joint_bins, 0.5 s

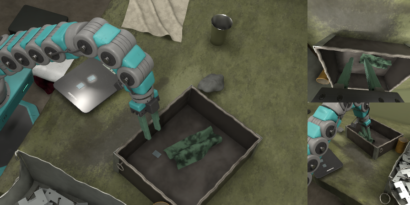R joints 5 16 1 2 -6 35 12, 744 -104 112, 32 -12 -94, 35 94 0, 33. Torso joints 204. Camera 930 -857 1341, -14 56 -81, 93 35 8

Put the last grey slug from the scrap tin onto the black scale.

128 130 129 129 129 128 127 104 128
